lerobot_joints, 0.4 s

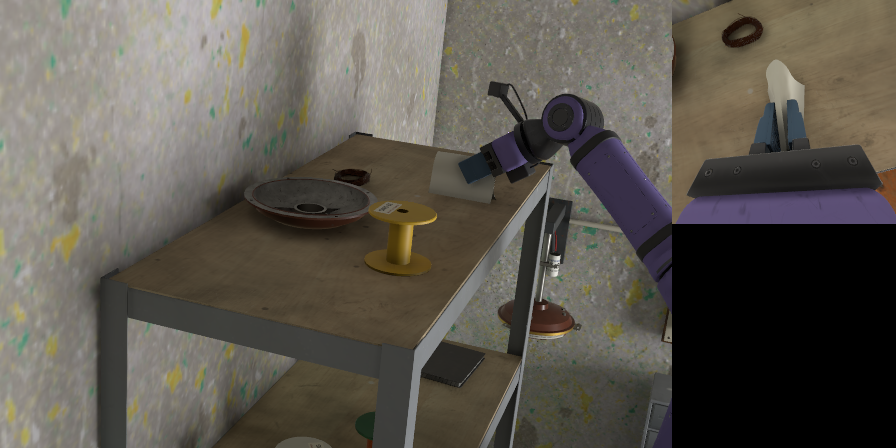R joints 59 -24 21 79 30 72 159, 589 -128 446, 81 -14 -58, -17 -98 0, 12. Camera 253 1443 881, 32 -89 -32, -93 -36 7
{"j1.pos": 58.9, "j2.pos": -24.3, "j3.pos": 21.4, "j4.pos": 79.1, "j5.pos": 30.5, "j6.pos": 71.8, "j7.pos": 159.3, "grip.pos": 12}

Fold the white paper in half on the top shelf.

{"j1.pos": 58.9, "j2.pos": -24.3, "j3.pos": 21.4, "j4.pos": 79.0, "j5.pos": 30.4, "j6.pos": 72.0, "j7.pos": 159.4, "grip.pos": 0}
